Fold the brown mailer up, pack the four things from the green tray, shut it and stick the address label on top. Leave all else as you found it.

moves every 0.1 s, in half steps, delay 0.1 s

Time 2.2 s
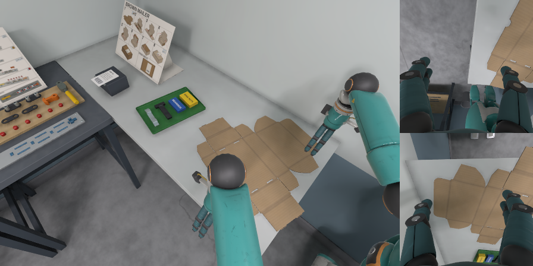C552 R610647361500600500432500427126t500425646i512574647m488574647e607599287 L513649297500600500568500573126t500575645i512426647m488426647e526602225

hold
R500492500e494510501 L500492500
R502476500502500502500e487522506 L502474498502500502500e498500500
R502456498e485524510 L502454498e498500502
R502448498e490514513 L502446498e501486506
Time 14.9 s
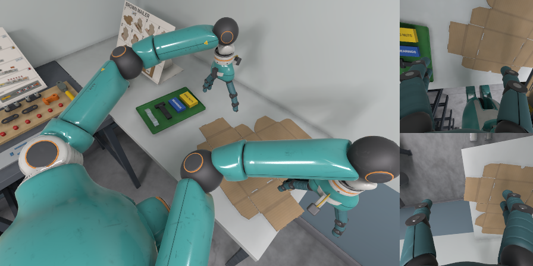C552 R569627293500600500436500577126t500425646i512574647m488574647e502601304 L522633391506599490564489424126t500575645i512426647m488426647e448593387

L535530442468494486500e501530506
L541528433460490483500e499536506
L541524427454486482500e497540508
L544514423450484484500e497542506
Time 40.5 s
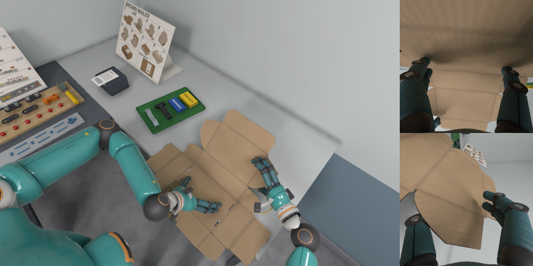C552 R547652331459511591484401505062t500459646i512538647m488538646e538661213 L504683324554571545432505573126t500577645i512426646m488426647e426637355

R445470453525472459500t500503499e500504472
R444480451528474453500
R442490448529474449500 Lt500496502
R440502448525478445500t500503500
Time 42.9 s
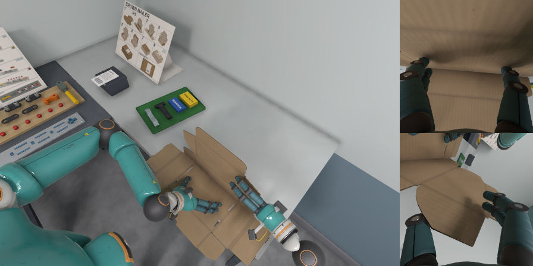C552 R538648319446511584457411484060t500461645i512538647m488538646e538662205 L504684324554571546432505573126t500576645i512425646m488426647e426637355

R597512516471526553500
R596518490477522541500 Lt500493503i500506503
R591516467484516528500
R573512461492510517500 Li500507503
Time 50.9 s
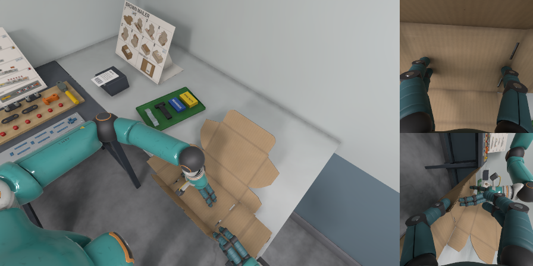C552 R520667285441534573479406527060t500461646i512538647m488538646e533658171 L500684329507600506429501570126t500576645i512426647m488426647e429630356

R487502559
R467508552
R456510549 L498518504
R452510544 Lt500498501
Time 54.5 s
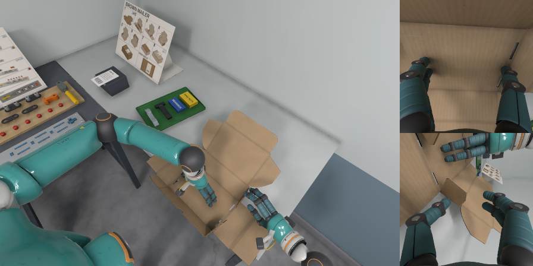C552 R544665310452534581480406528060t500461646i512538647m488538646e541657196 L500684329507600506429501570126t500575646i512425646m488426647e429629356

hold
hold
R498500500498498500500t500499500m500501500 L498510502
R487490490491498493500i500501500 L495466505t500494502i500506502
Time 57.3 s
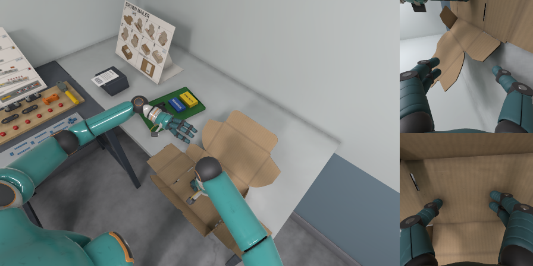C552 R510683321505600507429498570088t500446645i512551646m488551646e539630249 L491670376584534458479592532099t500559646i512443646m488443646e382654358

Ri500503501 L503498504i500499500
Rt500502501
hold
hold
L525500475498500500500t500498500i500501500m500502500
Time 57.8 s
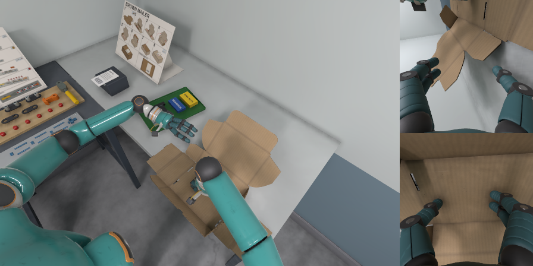C552 R511683321505600507429498570088t500446645i512551647m488551646e539630249 L492669377584534458479592532099t500559645i512442646m488443646e383654358

Rt500502500i500504500 L542498451496500501500t500497500i500503500m500503500
Rt500503500 L527488447491500505500t500494501i500505501m500505501
L500476456487500508500t500498500i500503500m500504500
L496476455485500510500t500495501i500505501m500505501e481486508
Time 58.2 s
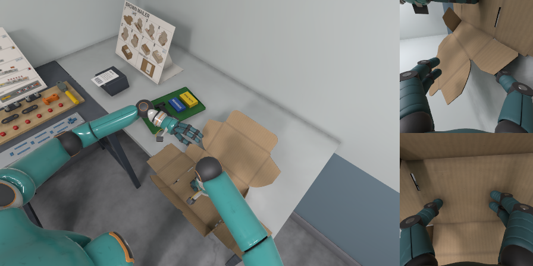C552 R511683321505600507429498570088t500447645i512552646m488551646e539630249 L497667367583534456476593527093t500555646i512445647m488446647e383655358

L506484448485500508500t500485500i500512500m500512500e489490505
Rt500503501i500504501 L523498446t500473499i500520500m500520500
L537510448t500471497i500521499m500521499
L546512451t500506499i500495499m500494499
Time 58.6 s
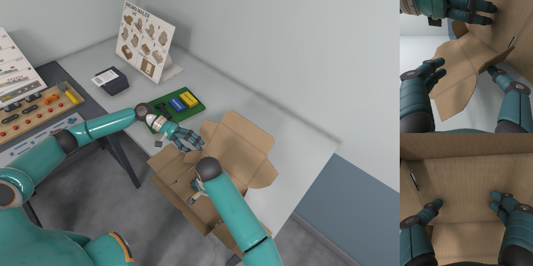C552 R511683321505600508429498570088t500446645i512551646m488551646e539630249 L499665356582534454472594520062t500539646i512460647m488461647e384655358

L545514459t500517500i500489500m500488500
Rt500503501 L534512472502500500500t500523500
L516506488t500510499i500499500m500499500
Ri500504500 L479496524498500500500t500506499i500501500m500501500
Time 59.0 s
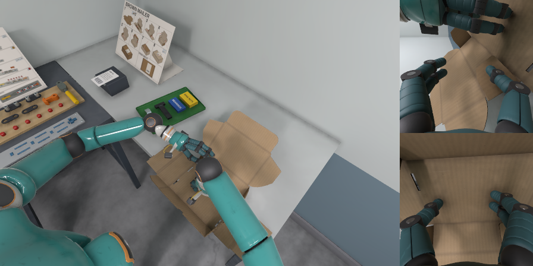C552 R511683321505600508429498570088t500447645i512552647m488551646e539630249 L508667348582535454472594520080t500550645i512454647m488454647e389656357

L443490555496500501500t500498500i500502500m500502500e457486509
L422488563498502502500t500491501i500504500m500504500e440480509
L413488550500504500500t500483500i500509499m500509499
L406494510498506500500t500477498i500514499m500514499
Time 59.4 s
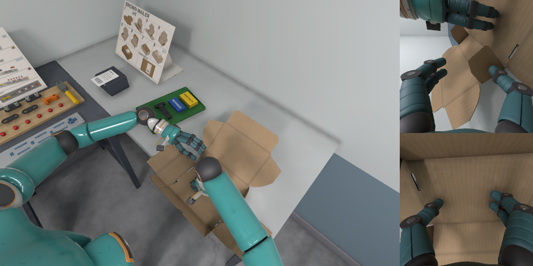C552 R511683321505600507429499570088t500447646i512552647m488551646e539629249 L494665358581534453471594519073t500547645i512457647m488457647e377653358

L401500473498510500500t500499500i500501500m500501500
L399502457498512502500t500508500i500494500m500494500
Ri500505500 L397504453498512502500t500507501i500496500m500496500e405486474
L401512451498510500500t500504500i500496500m500496500e407484468
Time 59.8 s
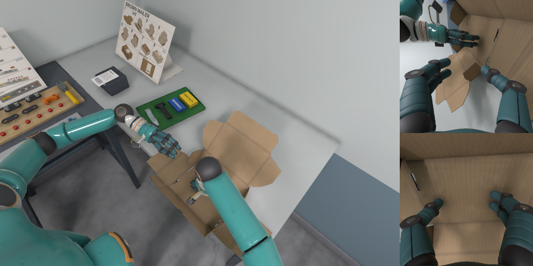C552 R511683321505600507429499570088t500447646i512552647m488551646e539630249 L472665352577535447472594520064t500541645i512460646m488460646e356652353

L410520448498508500500t500500501i500499500m500499500
L441528442
L477532439t500499500i500501500m500501500
L518520450t500495499i500504500m500504500
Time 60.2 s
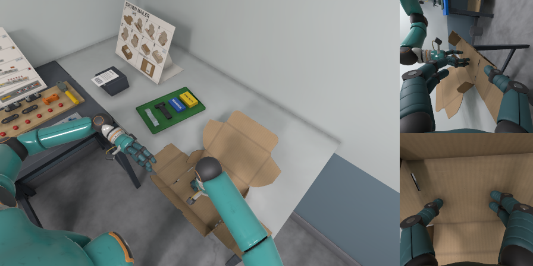C552 R511683321505600507429499570088t500447646i512552647m488551646e539630249 L455669339575534443473594521066t500542646i512459646m488459646e342652345

L546502473t500497499i500503500m500503500
L556488501t500492499i500506500m500506500
L554484519t500486498i500511499m500511499
L555488511t500483497i500513498m500513498
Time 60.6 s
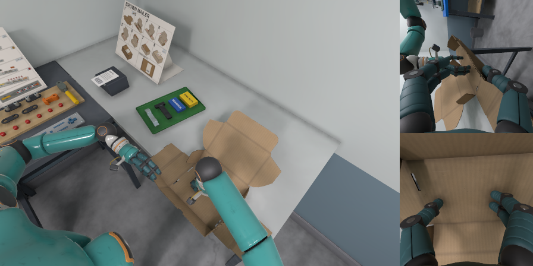C552 R511683321505600507429499570088t500447646i512552647m488551646e539630249 L464669335575534443473594521057t500537645i512463646m488463646e351654349

L560498491t500490498i500507499m500507499e552504523
L556506473t500507502i500495501m500495501e544508516
L549512462i500494502m500494502
L542516455t500512503
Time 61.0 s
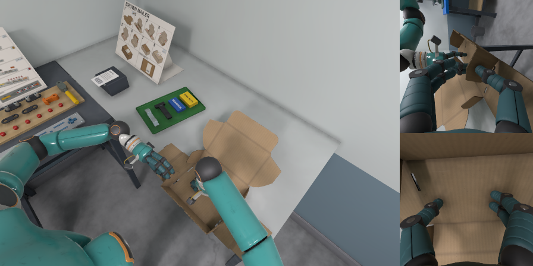C552 R511683321505600507429499570088t500447646i512552647m488551646e539630249 L476669332575534443473594521043t500530644i512469646m488469646e361657352

L538514456t500505501i500501500m500501500
L521508476t500502501i500501500m500501500
Rt500502500 L500500504t500497500i500503500m500503500
L465492542t500496499i500503499m500503499
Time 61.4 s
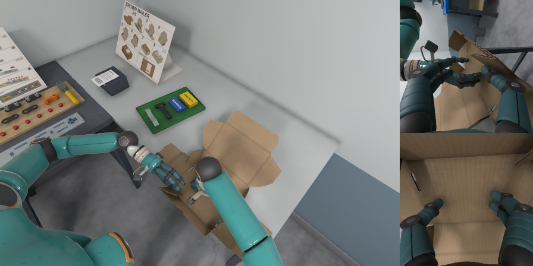C552 R511683321505600507429499570088t500447646i512552646m488551646e539630249 L483671325575534443473594521052t500537646i512468647m488468647e365659352

L437490571500500502500t500487497i500510498m500510498
L420502577501500504500t500479494i500516496m500516496
L415520568505500507500t500480494i500515496m500515496e435470488
L413540554507500509500t500506502i500494502m500494502e436468484
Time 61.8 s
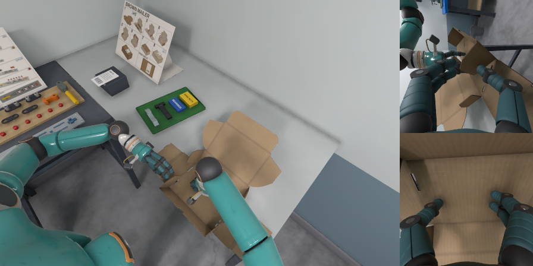C552 R511683321505600507429498570088t500447645i512552646m488551646e539630249 L468671338574536444471593522024t500520642i512480644m488480644e352653350

L416554544509498511500
L434550532509498511500t500514504
Rt500502501 L453536522507498509500
L476520513
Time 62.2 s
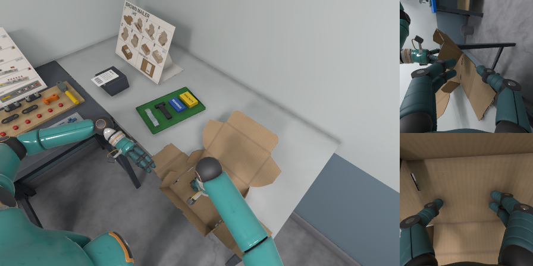C552 R511683321505600508429498570088t500447645i512552646m488551646e539630249 L451681347572545447464589527041t500529645i512472647m488472647e341649346

hold
hold
L502500502
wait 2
L502502502
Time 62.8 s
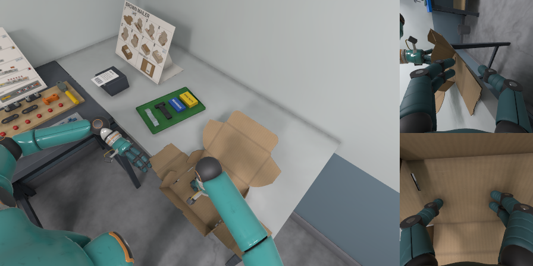C552 R511683321505600507429499570088t500447645i512552646m488551646e539629249 L449682348571547448462588528043t500530645i512471647m488471647e341649346

hold
hold
Rt500501501
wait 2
L520512517
L538514531
L535488527504502497500
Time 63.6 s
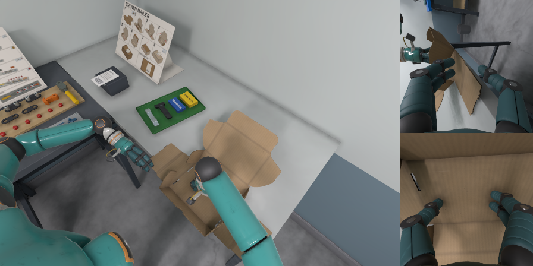C552 R511683321505600507429499570088t500447646i512552646m488551646e539629249 L453684351571547448463589528043t500530645i512471647m488471647e346651348

L523456513511502491500
L514438498520504482500
L512434483528506471500e479488493
L518442468533508462500
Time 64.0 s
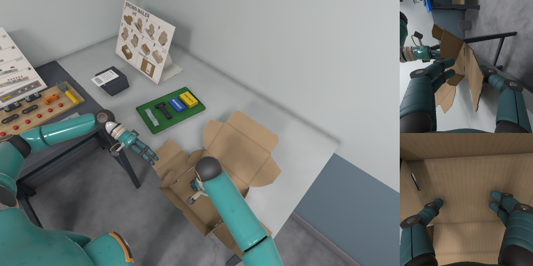C552 R511683321505600507429499570088t500447646i512552647m488551646e539629249 L457672351576544452476588542044t500532646i512471647m488471647e345649348

Rt500501500i500505501 L530452457536510456500
L539472448536512454500t500498500
L543492443534514456500
Ri500506500 L547510443527516463500
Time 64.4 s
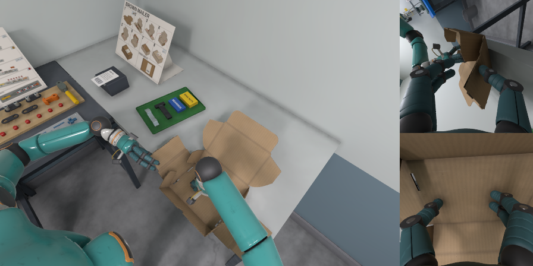C552 R511683321505600508429498570088t500447646i512552647m488551646e539629249 L465665340584530455509575566043t500531646i512471647m488471647e347659342

L547522445522516470500e541556479
L544522453515510480500t500499500e536540486
L537518464507504491500
L505506495500502500500
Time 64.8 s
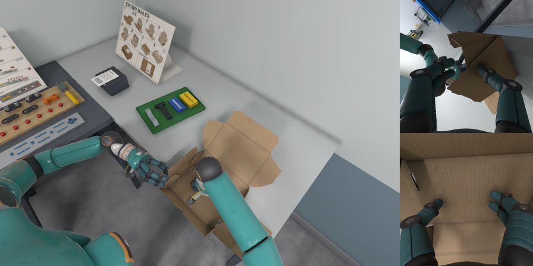C552 R511683321505600508429498570088t500447645i512552647m488551646e539630249 L474668330585522452525564573041t500529645i512471647m488471647e354669339

L469500524495500507500
L437502534486498516500
L420504528479496526500t500501500
L430498509478496530500
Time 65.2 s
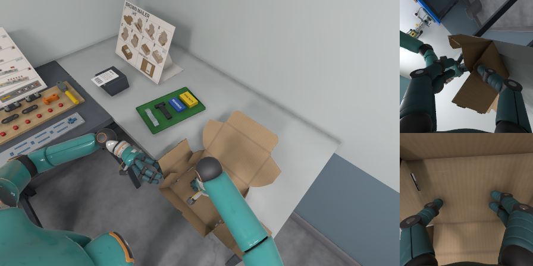C552 R511683321505600508429498570088t500447645i512552647m488551646e539630249 L462669335583527451516573567042t500530645i512471647m488471647e345663338

L450494494478498528500e459448509
Ri500506499 L475496493486500516500
hold
hold
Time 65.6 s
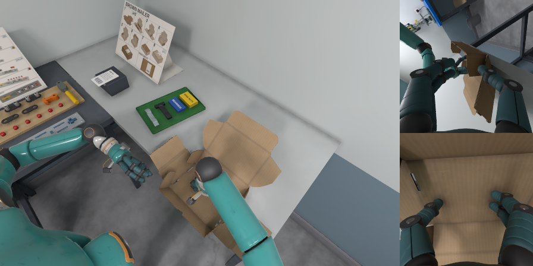C552 R511683321505600507429499570089t500446645i512554646m488551646e539629249 L455668334579533448505580559043t500531645i512471647m488471647e339656339

Rt500502501i500503500 L502500502
R500510498
R502468496 L504498499502498502500
R505420495501502504500i500502500e513454496 L509490493503498506500
R514398488501510508500t500499500i500497500 L526464471508494519500
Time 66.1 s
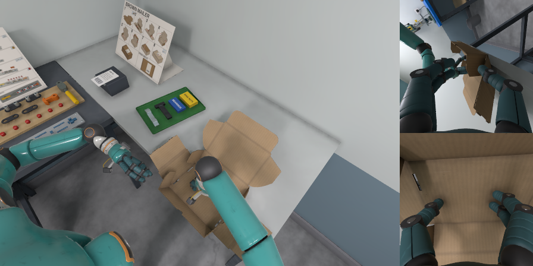C552 R511678321505600507429499570089t500448646i512556646m488551646e540625249 L456667334579534449504580560043t500531645i512471647m488471647e339654341

R521412478500518516500i500496500 L542444451514490532500
R530444469499526526500t500499499 L546446451516490534500e562412580
R537468464498534534500 L547456466514490534500e587456565
R537480462496538536500 L546462471514488534500e608476558
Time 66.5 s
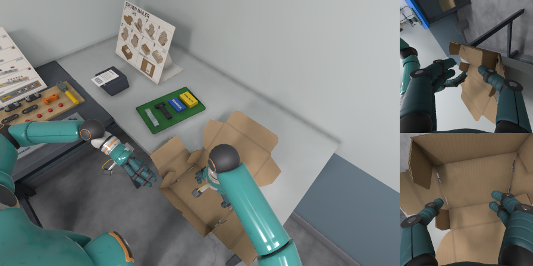C552 R516661315491599507442489581088t500447646i512553646m488552646e546621241 L464657325572556459483572568043t500531645i512471647m488471647e352638357

R537482464498538536500 L554474491516486536500e628472552
R537494464498538536500 L563500514519486541500
R541498463497540538500 L571510527521486543500
R545510459497546544500 L583520529524482551500
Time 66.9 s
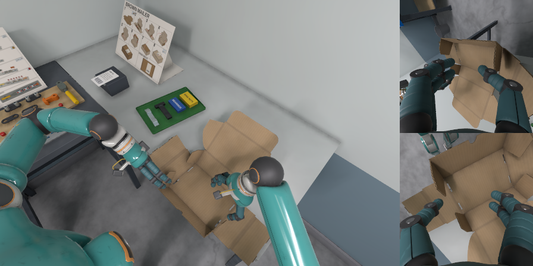C552 R523657307467594512473479594088t500447645i512553646m488552646e550625227 L476654326556579475458554573043t500531645i512471647m488471647e382631367

R552524456496554552500 L598530524529480560500
R554534454495558556500 L596544510529480560500
R552538456497560556500 L583560494526482552500
R540556469497558554500 L556582489518490533500
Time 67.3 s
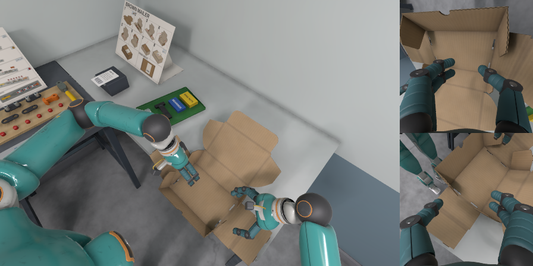C552 R534662298441575529522480596088t500447645i512553646m488552646e551635207 L495663330519598498432515572043t500531645i512471647m488471647e423623361

R526578485496554552500e478562437 L528602489508496513500
R515572496497542540500 L511594493
R506542501499524520500 L504564497
R502520502499510508500 L502538496
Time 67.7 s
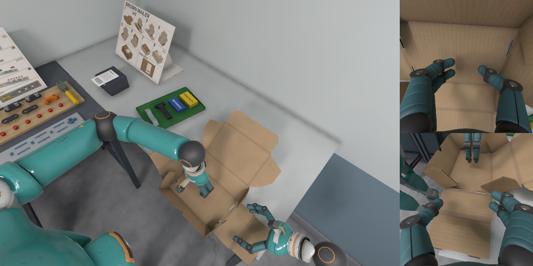C552 R539675295433554551558496581088t500447645i512553646m488552646e547646197 L501682329508600504428503570043t500531645i512471647m488471647e429630356

L500524498
R500504500 L498522500i500499500
L498522500
Lt500499501
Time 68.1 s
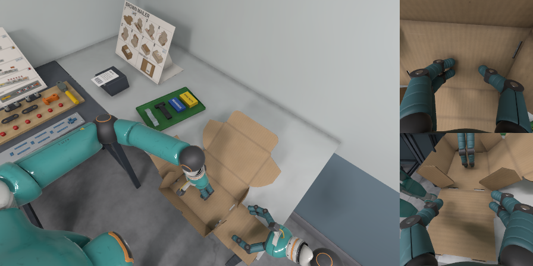C552 R539677295433553552560498580088t500447645i512553646m488552646e546647197 L501684329509600505428503570043t500531645i512471646m488471647e429631356

hold
Li500499501
hold
R502498502
R502496502 Lt500499502i500498501
hold
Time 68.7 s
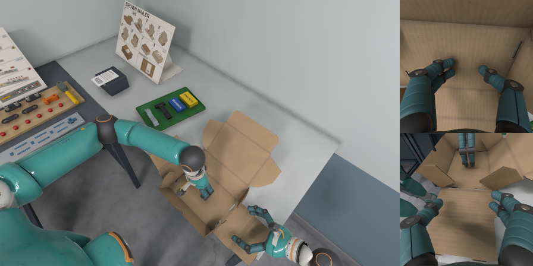C552 R539677295433554552560498580088t500447645i512553646m488552646e546647197 L501684329508600505428502570043t500531645i512471646m488471647e429631356

hold
hold
hold
Rt500495500i500504500m500505500
Rt500480498i500519498m500520498
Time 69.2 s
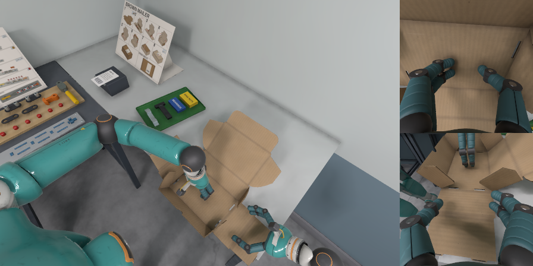C552 R539677295433554552560498580090t500446645i512553646m488552647e546647197 L501683329508600506428502570043t500530646i512470646m488471647e429631355

Rt500465490i500536491m500537491
Rt500461484i500539486m500539486
Rt500470483i500532484m500532484 Li500499501
Rt500483488
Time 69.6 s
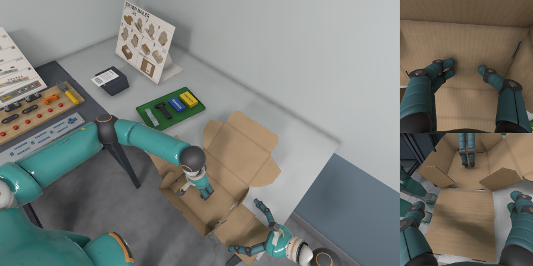C552 R539677295433554552560498580126t500406633i512594635m488594635e546647197 L501683329508600506428502570043t500530646i512470646m488471647e429631355

Rt500491493
Rt500493494
Rt500498498m500501499 Li500498501
R501514522500496500500t500500499
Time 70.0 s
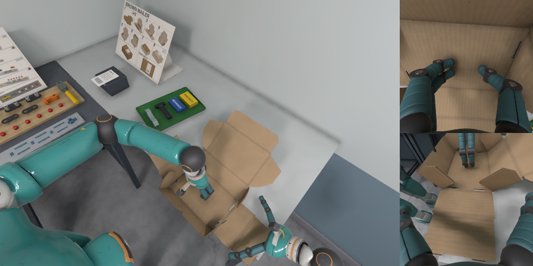C552 R539677295433554552560497580126t500397626i512602629m488602629e546646197 L501683329508600506428502570043t500530646i512471647m488471647e429631355

R497534552498488500500
R484534563500486500500
R471520553502490496500
R464510534503494494500
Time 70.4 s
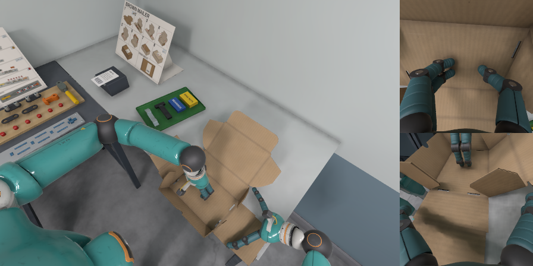C552 R535682307430554546553497585126t500398626i512602629m488602629e545649212 L501683329508600505428502570043t500530646i512471647m488471647e429631356

R462506515505500495500
R465508504506508497500
R468508496504514499500i500498501 Lt500501500
R472506500504520499500
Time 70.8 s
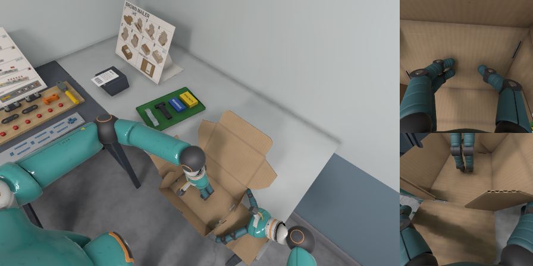C552 R528684308434554552557492582126t500398626i512604627m488602629e544653206 L501683329508600505428502570043t500531646i512471647m488471647e429631356

R477504509504526500500t500501502i500497502m500498501e497508459
R482500512502522502500t500510509i500499500m500488507 Lt500500501i500497501
R489500509500512502500t500512510i500501500m500487508 Lt500499501
R497496506t500500499m500488507
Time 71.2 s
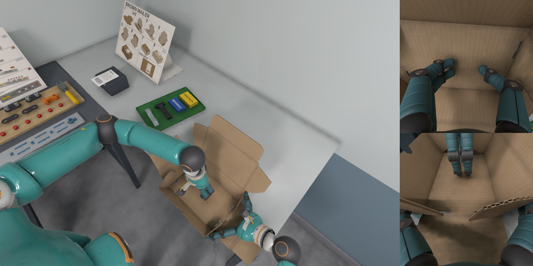C552 R524684309442553562569490572126t500402630i512602629m488593635e543654199 L501683329508600505428502570043t500531645i512471646m488471647e429631356

R501494504498502502500m500489507 Li500496501
R503492504m500487508
R504492500i500498501m500489507
R504490499498500502500t500502502i500497502m500501499
